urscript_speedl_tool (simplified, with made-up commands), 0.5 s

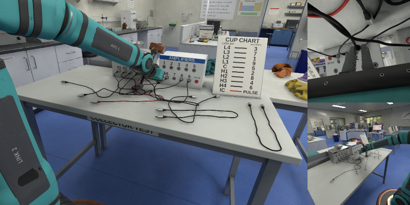R 40 304 900, 40 60 69, -87 0 50, 13. Camera 364, 1 43 90, 100 -3 0

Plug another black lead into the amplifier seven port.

speedl(in_tool([-0.067, -0.062, 0.094, -0.20, 0.00, -0.16]), a=5)
rq_move(255)
